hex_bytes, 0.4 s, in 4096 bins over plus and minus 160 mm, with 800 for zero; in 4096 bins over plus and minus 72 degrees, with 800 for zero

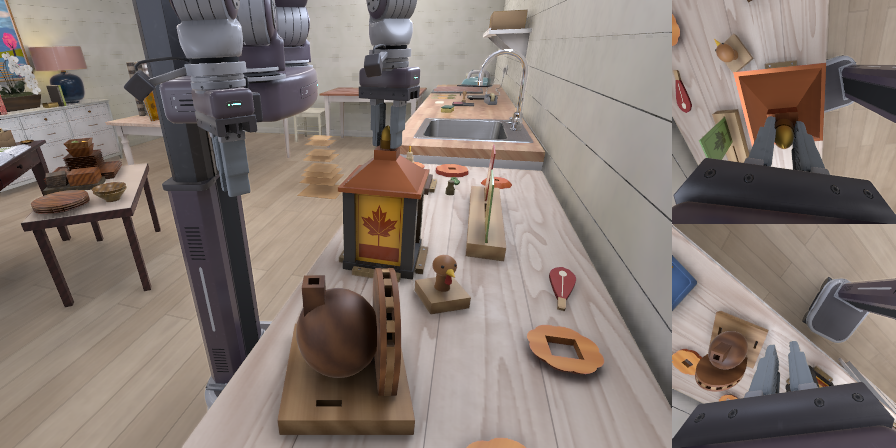R -142 163 481, 1 100 -1, -54 1 84, 18. L 90 155 686, 0 100 1, -82 -1 57, 26. Base. Camera 406, -1 43 90, 100 3 0

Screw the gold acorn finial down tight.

800800800800800800CFE8028048018047FED4DFFF800800800
